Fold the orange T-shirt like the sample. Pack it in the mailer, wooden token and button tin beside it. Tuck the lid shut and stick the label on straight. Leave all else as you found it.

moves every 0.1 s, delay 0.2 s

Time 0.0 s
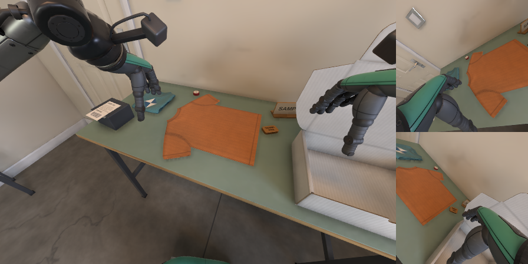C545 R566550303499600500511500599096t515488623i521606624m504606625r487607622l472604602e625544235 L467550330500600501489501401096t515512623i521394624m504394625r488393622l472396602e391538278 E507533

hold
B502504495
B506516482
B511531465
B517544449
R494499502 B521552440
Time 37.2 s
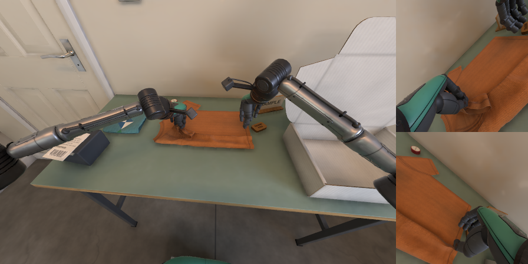C546 R541588351499599486510514599030t515524624i521569625m504569625r487570622l472572609e594561272 L481595358501600510470509405000t516458625i521451625m506449627r487453621l473451609e402553285 E507533

L502501511489503501500
L502501510489503501500
L502502510489502501500
L502503510489502501500
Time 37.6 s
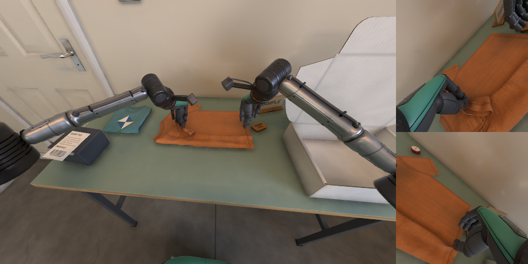C546 R541588351499599486510514599030t515524624i521569625m504569625r487570622l472572609e594561272 L482595362500600493466493406000t516458625i521451625m506449627r487453621l473451609e408550290 E507533

L502504509490502501500
L501504508491502501500
L501504507491502501500
L501504506493502500500
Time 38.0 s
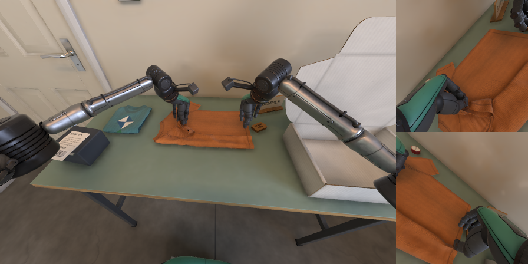C546 R541588351499599486510514599030t515524624i521569625m504569625r487570622l472572609e594561272 L483597365498597478463479410000t516458625i521451625m506449627r487453621l473451609e416550294 E507533

L501503503496501500500
L500501501
hold
hold
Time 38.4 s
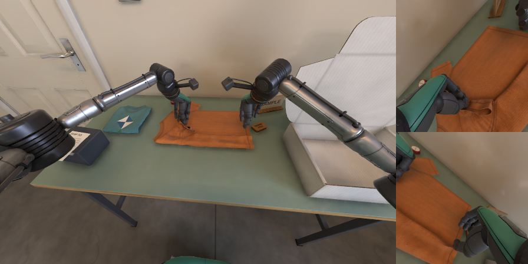C546 R541588351498599486510514599030t515524624i521569625m504569625r487570622l472572609e594561272 L483598367497595469461470413000t516458625i521451625m506449627r487453621l473451609e420550296 E507533

hold
L501501503499501500500
L503502505498503499500
L504502506498504499500
L503502506498503499500
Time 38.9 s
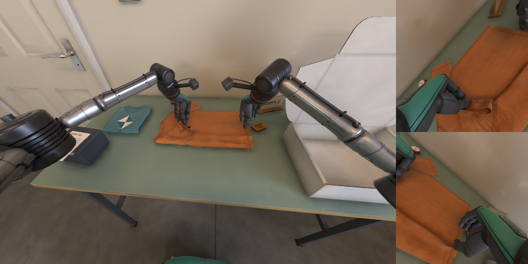C546 R541588351498599486510514599030t515524624i521569625m504569625r487570622l472572609e594561272 L483599368497595468460470413000t516458625i521451625m506449627r487453621l473451609e422550297 E507533

hold
hold
L500500500
hold
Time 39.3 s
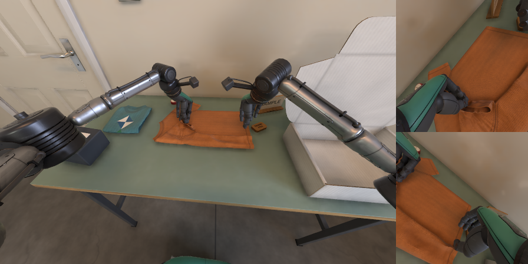C546 R541588351498599486510514599030t515524624i521569625m504569625r487570622l472572609e594561272 L484599369497594466457468415000t516458625i521451625m506449627r487453621l473451609e425550297 E507533

hold
Lt504465481
Lt503476488i499511495m499508495r500496501l499495500
Lt500498497i500496499m498495498r500489501l498487501
Lt499514500i500487501m499490498r500485501l498483500
Lt499517500i499486500m499489498r501489500l500488500
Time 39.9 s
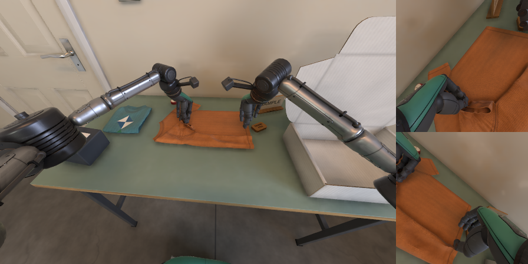C546 R541588351498599486510514599030t515524624i521569625m504569625r487570622l472572609e594561272 L484600369497594466457468415000t516457625i522450625m505448627r487451622l472449609e425550297 E507533

Lt500516501i499488500m500488500r500492499l501494499
Lt500506500m500493500r500495499l501496499
Lm500497501r500496500
Lt500499500
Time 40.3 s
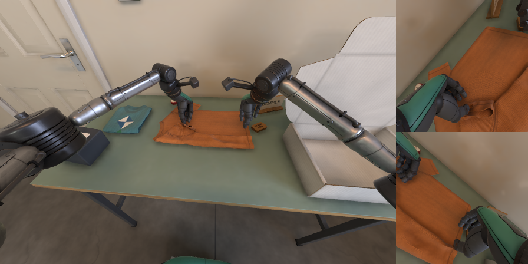C546 R541588351498599486510514599030t515524624i521569625m504569625r487570622l472572609e594561272 L484600369497594466457468415022t515473624i521436625m504435625r488437621l472434609e425550297 E507533

hold
L500499500
L500499501
L500499502
L501498504
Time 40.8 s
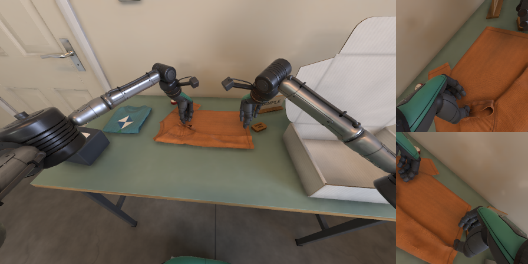C546 R541588351498599486510514599030t515524624i521569625m504569625r487570622l472572609e594561272 L484599370497594466457468415023t515472624i521434625m504434625r488434622l472432609e425550298 E507533

L503497505
L504496506502501500500
L503495508504501500500
L503493509507500499500
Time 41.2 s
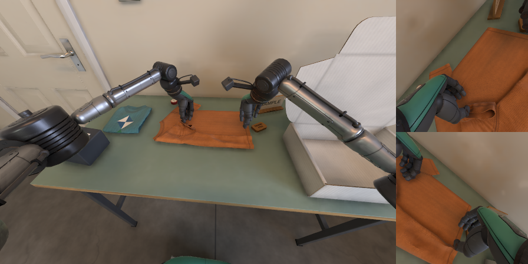C546 R541588351498599486510514599030t515524624i521569625m504569625r487570622l472572609e594561272 L485598372497594467457469415023t515472624i521434625m504434625r488434622l472432609e427549298 E507533

L503490510509500499500
L502488510510500499500
L502485510512500499500
L501484509513500498500
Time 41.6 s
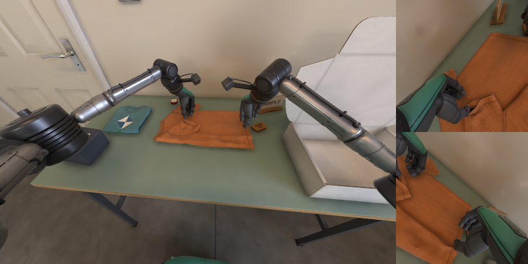C546 R541588351498599486510514599030t515524624i521569625m504569625r487570622l472572609e594561272 L486595376498597478456479413023t515472624i521434625m504434625r488434622l472432609e426548298 E507533

L501484508513500498500
L500490505509500499500e491496498
L501496502
hold
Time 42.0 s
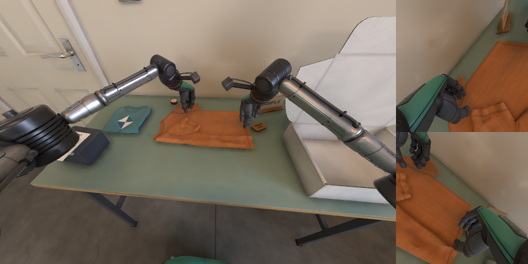C546 R541588351498599486510514599030t515524624i521569625m504569625r487570622l472572609e594561272 L487589380499600495456495410023t515472624i521434625m504434625r488434622l472432609e422547297 E507533

hold
hold
hold
B502500500
B509500500
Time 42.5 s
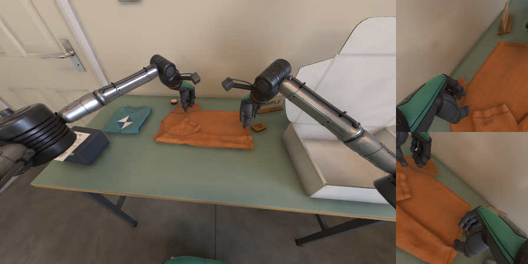C546 R541588351498599486510514599030t515524624i521569625m504569625r487570622l472572609e594561272 L487589380500600495456495410023t515472624i521434625m504434625r488434622l472432609e421547297 E507533

B517500500
B524500500
B526500500
B524500501
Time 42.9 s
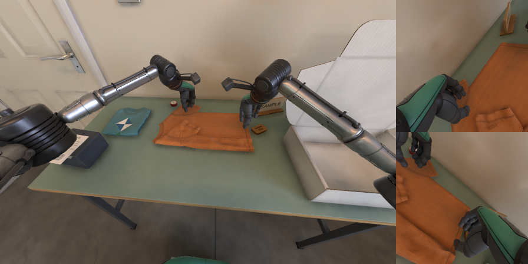C545 R541588351498599486510514599030t515524624i521569625m504569625r487570622l472572609e594561270 L487589380500600495456495410023t515472624i521434625m504434625r488434622l472432609e421547296 E507533

B517500501
B508500500
hold
hold
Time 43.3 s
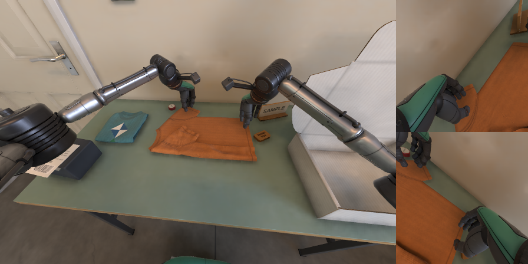C546 R541588351498599486510514599030t515524624i521569625m504569625r487570622l472572609e594561271 L487590380500600495456495410023t515472624i521434625m504434625r488434622l472432609e421547296 E507533

hold
hold
hold
hold
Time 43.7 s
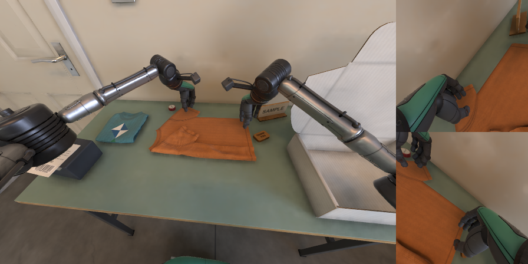C546 R541588351498599486510514599030t515524624i521569625m504569625r487570622l472572609e594561272 L487589380500600495456495410023t515472624i521434625m504434625r488434622l472432609e421547297 E507533

hold
R500499502503500500500t500498500i500503500m500503500r500502500l500502500 L499499504501501500500
R501500506506500499500 L498500509502502500500
R501501509508500499500i500502500m500502500 L498501512502503500500
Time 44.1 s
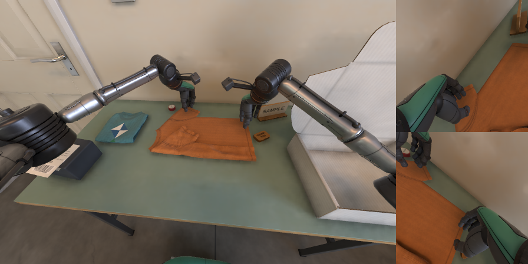C545 R541588352498599488510512599031t515524624i521570625m504570625r487570622l472573609e595561272 L487589381499600495456496411023t515472624i521434625m504434625r488434622l472432609e422547297 E507533

R501501510509500499500 L497501513502504500500
R501501511510500499500 L497501513502504499500
R502501512511500499500 L497501513503504499500
R502502513511500499500 L497502512503505500500
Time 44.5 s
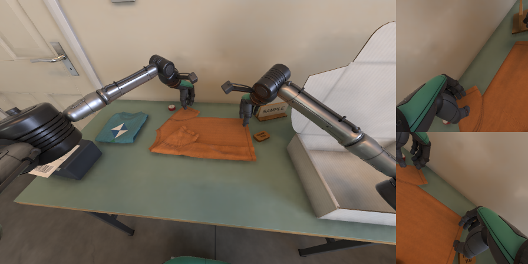C546 R542589356500600500510500599034t515522624i521572625m504572625r487572622l472574609e595563270 L486590386500600498451498413023t515472624i521434625m504434625r488434622l472432609e425547298 E507533

R502503514511500499500 L498503511503505500500
R503504515510500499500 L498505510501504500500
R503505515509500499500 L497506509
R503508515507500499500 L498508508500502500500
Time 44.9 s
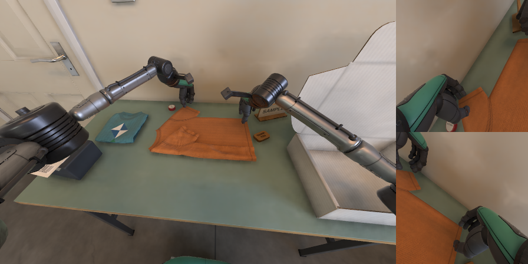C546 R542590363501599515510485598034t515522624i521572625m504572625r487572622l472574609e596565269 L484592391500600501445501416023t515472624i521434625m504434625r488434622l472432609e428548299 E507533

R502511515506500499500 L498510507500502500500
R502512514505500499500 L499511505
R502511512504500500500 L499510504499501500500
R501506507 L500506502
